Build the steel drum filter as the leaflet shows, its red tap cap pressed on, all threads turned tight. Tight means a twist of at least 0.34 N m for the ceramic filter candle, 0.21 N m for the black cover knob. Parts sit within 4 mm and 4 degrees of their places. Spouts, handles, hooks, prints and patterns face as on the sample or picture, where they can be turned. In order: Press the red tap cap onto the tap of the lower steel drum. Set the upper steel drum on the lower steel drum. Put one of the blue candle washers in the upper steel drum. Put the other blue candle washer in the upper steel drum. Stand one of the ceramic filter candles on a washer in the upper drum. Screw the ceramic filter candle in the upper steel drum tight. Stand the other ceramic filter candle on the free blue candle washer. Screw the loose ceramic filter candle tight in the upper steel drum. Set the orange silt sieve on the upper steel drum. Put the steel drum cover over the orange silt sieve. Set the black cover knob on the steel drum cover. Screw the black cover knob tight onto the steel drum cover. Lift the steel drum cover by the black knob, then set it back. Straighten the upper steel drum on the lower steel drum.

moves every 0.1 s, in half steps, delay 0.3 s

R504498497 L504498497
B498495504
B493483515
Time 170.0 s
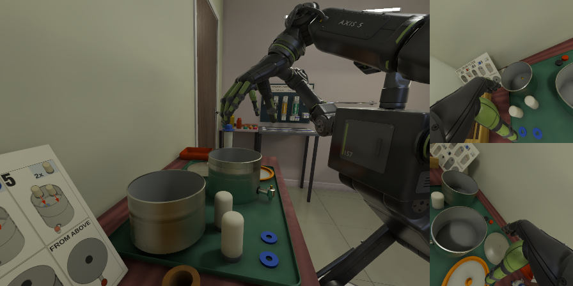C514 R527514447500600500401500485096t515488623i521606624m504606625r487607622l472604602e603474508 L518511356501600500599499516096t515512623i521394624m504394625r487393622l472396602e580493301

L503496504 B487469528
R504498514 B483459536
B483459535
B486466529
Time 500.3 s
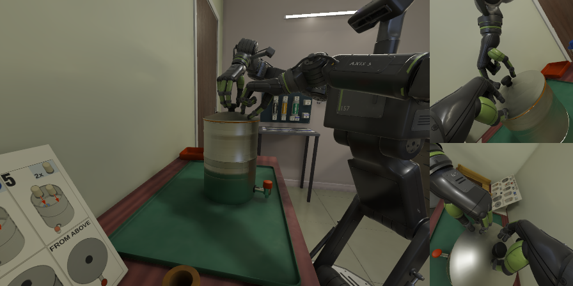C514 R512504416500600501441501419046t515516624i524578625m507578625r490541565l478540558e553465506 L524511400459587528572550452004t514468624i516440625m506456575r490460566l478461560e596494308

R502500500500476500500
Rt500504500i500496500m500496500
Rt501503499i499504500m500504499r500500499l500500499
R504498498500504500500t501511497i499501499m499500498r500500497l501500498
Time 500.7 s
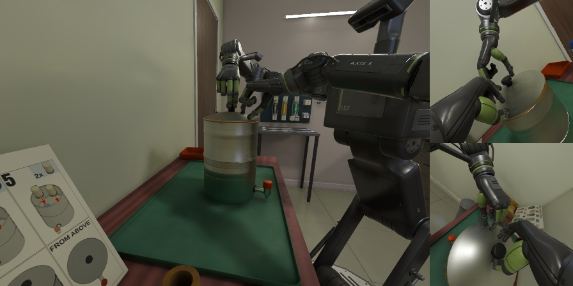C514 R512504416500600500490500401042t515518624i524575625m507575625r490540566l479539559e550472503 L524511400459587528572550452004t515467625i516440625m506456575r490460566l478461560e596494308

R502500498t502519495i499495498m499495497l501500497 Lt501506501
R502500498500520500500i499494499r500500497l501501497
R502502498500552500500t502519495i499493499m500490498r500500497e514476518
R502502498500576502500r500500497l500500498 Lt502505501
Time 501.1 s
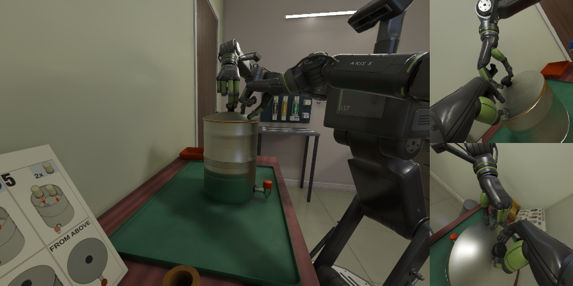C514 R512504416500600500491500400035t515522624i523572625m506571625r490540565l479539559e550472503 L524511400459587528572550452004t514467625i516440625m506456575r490460566l478461560e596494308

R502502498502588502500i500494499r500500497l500500498
R502502498500570500500i500493499m500489497r500500497l500500498
R502502500500534500500l500501498
Rr500501497l500501498
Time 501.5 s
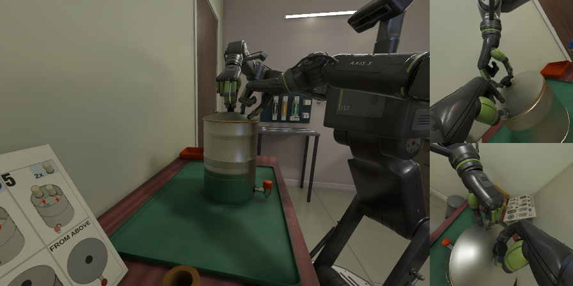C514 R512504416499600500459500409029t515525623i523568624m506571624r490540561l479540555e553467506 L524511400459587528572550452004t514468624i516440625m506456575r490460566l478461560e596494308

Lt502506501
hold
R502502502502520500500r499501499l500501499
R502502502502556500500
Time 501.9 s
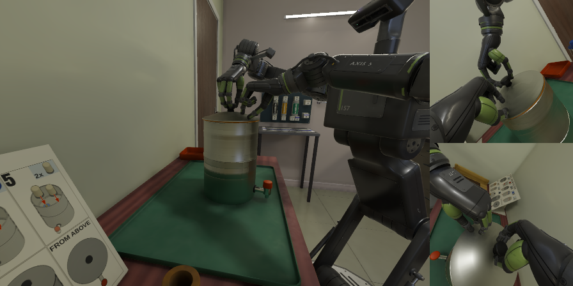C514 R512504416499600500433499426028t514525623i524567625m506571625r490540558l479540553e554464506 L524512400459587528572550452004t515467624i516440625m506456575r490460566l478461560e596494308

R502502502500580498500e497460462 Lt502505502
R502502502500588500500r500502499
R502502502502570500500
R502502502502536500500
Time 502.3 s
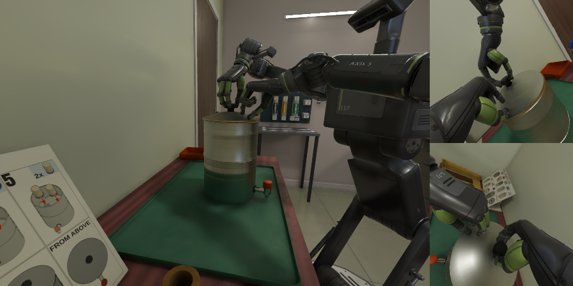C514 R512504416499600500420499440028t514526623i524567625m506571625r490541557l478541551e554461504 L524512400459587528572550452004t515467624i516440625m506456575r490460566l478461560e596494308

Lt500506501
hold
Lt499506501
R504502504502520498500
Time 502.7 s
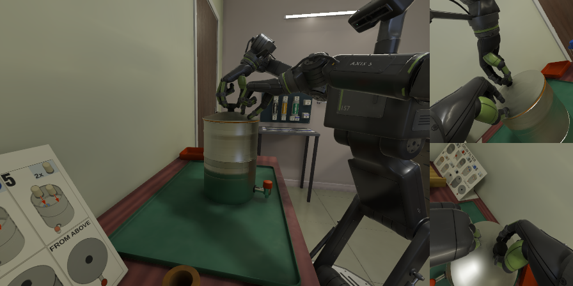C514 R512504416498600500401499483028t514526623i524567625m506571625r490543556l478542551e553455496 L524512399459587528572550452003t516466624i516440625m506456575r490460566l478461560e596494308

R504502504500556498500e495478450 Lt499506501
R502502502500580498500
R504502502502590498500
R504502502502570498500
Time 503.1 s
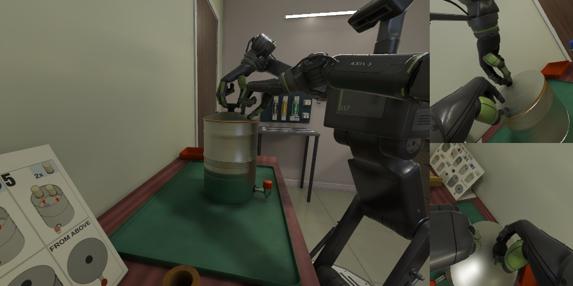C514 R512504416499600500401499489028t515526623i524567625m506571625r490543556l478542551e552454495 L524512400459587528572550452004t516467624i516440625m506456575r490460566l478461560e596494308

R506502502502534500500
R506502502 Lt498507502
hold
hold
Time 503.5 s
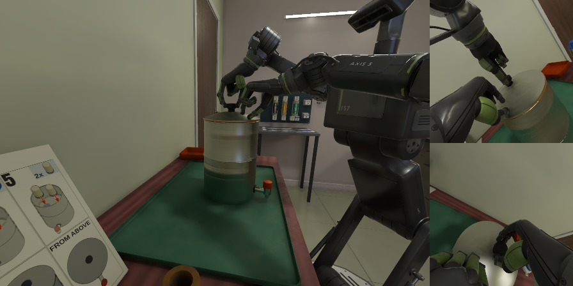C514 R511504416499600500410499544028t515526623i524567625m506571625r490543556l478542551e551450480 L524512400459587528572550452004t516467624i516440625m506456575r490460566l478461560e596494308

Rt501509498i499496499m500494498
R506500502500498498500t499500500i500499500m500499500
R506498502500496498500t500498500i500502500m500502500 Lt498507501
R504498502500492498500t500496500i500504500m500504500
R504498502500474498500t500493500i500507500m500506500r500499502l500499501e505498522
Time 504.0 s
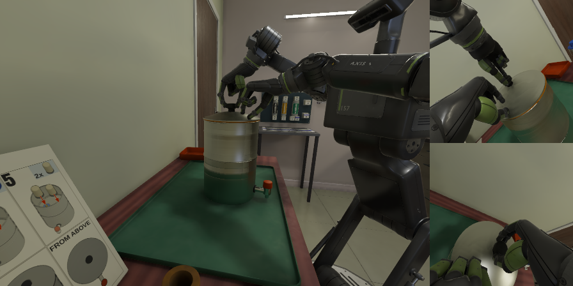C514 R511504416498600500412498548029t515526623i524568625m506571625r490543556l478542551e551450479 L524511400459587528572550452004t516467625i516440625m506456575r490460566l478461560e596494308

R504498502500450498500t500493500i499508500m500506500r500497503l500499504
R502496502500428500500m500502500r500498506l500499503 Lt497507501
R502498502500412500500t500497500i500502500m500499500r500499504l501499505
R502498502500400500500t500499501l501499504e510538582
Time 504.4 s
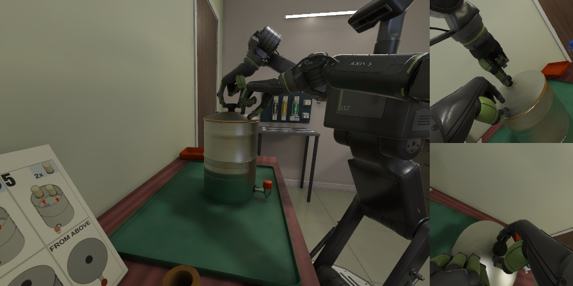C514 R512504416499600500408499540037t515522624i524572625m507576625r490543556l478541551e551450482 L524512400459587528572550452004t516467625i516440625m506456575r490460566l478461560e596494308

R502498502500396500500r500500502l501499504
R502498500500400500500r500500502 Lt498507501
R500498500500404500500r500500502e503542540
R500498498500410500500r500500502l500500501 Lt499507501
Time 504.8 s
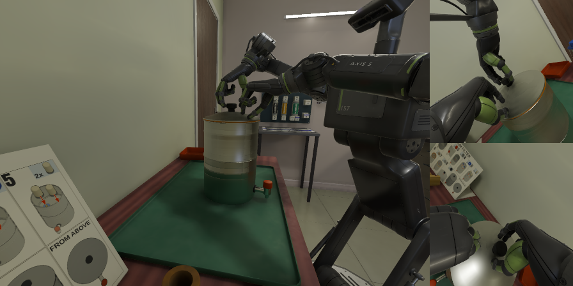C514 R512504416499600501402500478046t515516624i524578625m507578625r490540562l479540557e553455497 L524511400459587528572550452004t515467624i516440625m506456575r490460566l478461560e596494308

R502498498498410500500r500500502
R502498500498416500500r500500502
R502498500500424500500
R504498498500446502500t500511500i500489500m500489500
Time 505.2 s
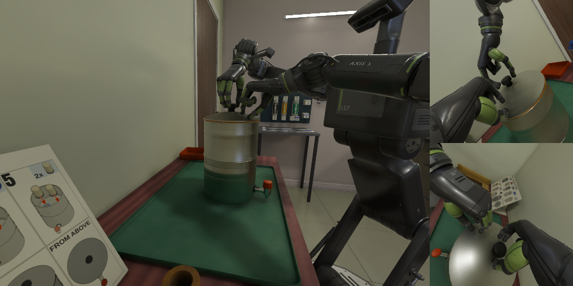C514 R512504417499600501441501419046t515517625i524578625m507577625r490540564l479539559e553464506 L524511400459587528572550452004t514467624i516440625m506456575r490460566l478461560e596494308

hold
Rt500502500i499500500m500501500
R502498500500502500500t501506498i499503500m500503499r500500499l500500499
R502500498500504500500t501514496i499500499m499498498r500500497l501500497 Lt500506501
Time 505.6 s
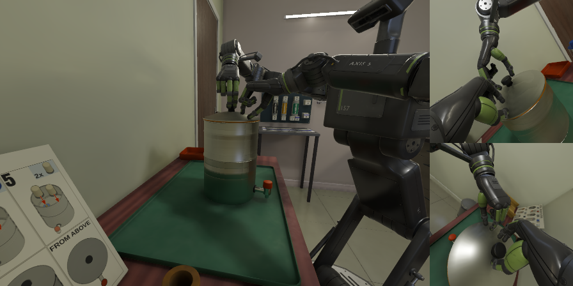C514 R512504416499600500491500400042t515518625i524575625m507575625r490540566l479539560e550471503 L524511400459587528572550452004t515467624i516440625m506456575r490460566l478461560e596494308

Rt502518496i499494499m499494498
R504500498500520500500t502517495i499494498m500494498r500500497e506486506
R502502498502552500500i500496499m500494498r500500497l501500497 Lt501506501
R502502498502576500500t502519495i500493499m500490498
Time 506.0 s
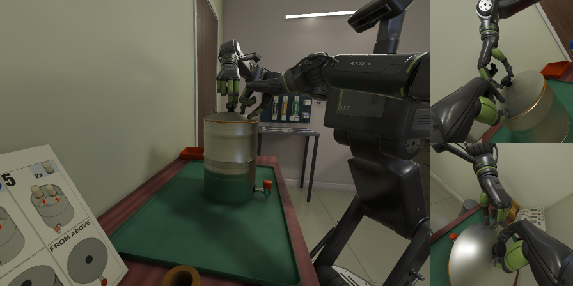C514 R512504417499600500491500400034t515523624i523572625m506572624r490540565l479539559e550472504 L524511400459587528572550452004t514468624i516440625m506456575r490460566l478461560e596494308

R502502498500588500500i500492499m500489498r500500497 Lt502505502
R502500498498568502500r500500497l500500498
R502502500500534502500l500500498
R502502500r500501498
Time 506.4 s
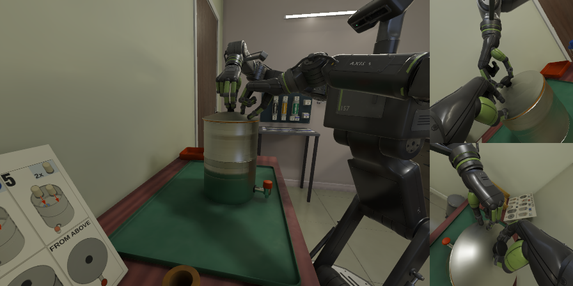C514 R512504417499600501459501409029t515526623i523569624m506572624r490540561l479539555e553467506 L524512400459587528572550452004t514467624i516440625m506456575r490460566l478461560e596494308

Rl500501499 Lt502506501
hold
R502502502500520498500r499501499l500501499e502486492
R502502502500554498500
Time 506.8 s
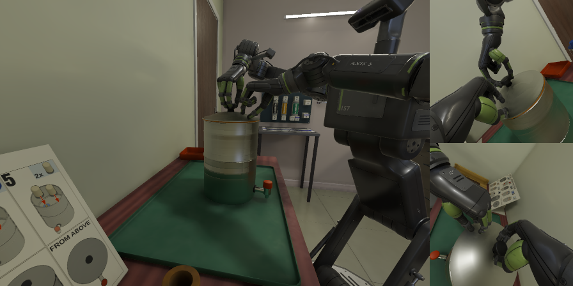C514 R512504416498600500433499426029t515526623i524568625m506572625r491540558l479539553e554463507 L524511400459587528572550452004t515467624i516440625m506456575r490460566l478461560e596494308

R502502502502580498500
R502502502502590500500r500501499l500501499
R502502502502570500500
R502502502502534500500
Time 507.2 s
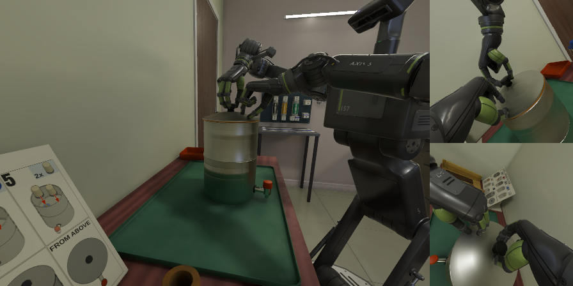C514 R512504416499600500420499439029t515526624i524568625m507572625r490541557l479541552e554460505 L524512400459587528572550452004t515467624i516440625m506456575r490460566l478461560e596494308

R502502504500510500500 Lt500507502
hold
hold
R502502502502538498500e495480464
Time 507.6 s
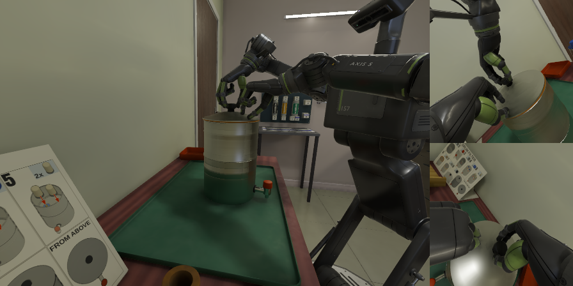C514 R512504416499600500402499483029t515526624i524568625m507572625r490542556l478541551e553455497 L524512399459587528572550452003t516466624i516440625m506456575r490460566l478461560e596494308

R502502502502574498500 Lt500507501
R502502502502588498500
R504502502500584498500e494482420
R504502502500552500500 Lt499507501
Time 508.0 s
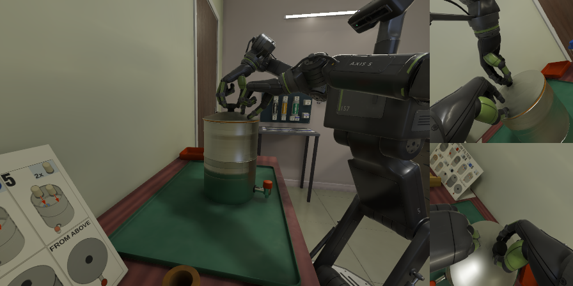C514 R512504416499600500400499494029t515526624i524569625m507572625r490542556l478541551e553453494 L524511400459587528572550452004t516467625i516440625m506456575r490460566l478461560e596494308

R506502502502520500500
Lt498508502
Lt498508502
Rt501513497i499494499m500491497r500501500 Lt498507502
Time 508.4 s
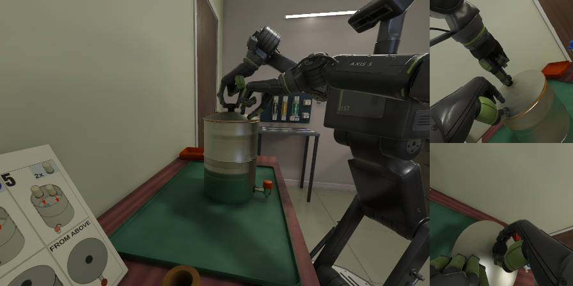C514 R511504416498600500412499547029t515526624i524569625m507572625r490542556l478541551e552448480 L524512399459587528572550452003t517466624i516440625m506456575r490460566l478461560e596494308

R504500502500498498500t500504499i499498499m500497499
Rt500499500i500501500m500501500r500499500 Lt498507501
R504498502500496498500t500497500i500503500m500503500r500499500 Lt497508501
R504496502500492498500t500495500i500505500m500505500
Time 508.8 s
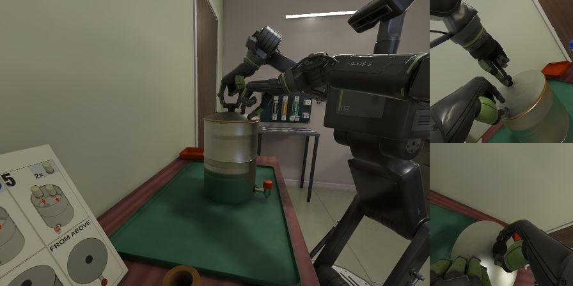C514 R512504416498600501413498549029t516526624i524569625m507572625r490543556l478541551e552448479 L524511400459587528572550452004t516467625i516440625m506456575r490460566l478461560e596494308

R504496502500472498500t499492500i500507500m500506500r500499504l500500503
R502498502500450500500i499506500m500504500l500499503
R502498502500428500500i500503500m499500500r500499507l501498506
R502498500500412500500l500499503e508526576
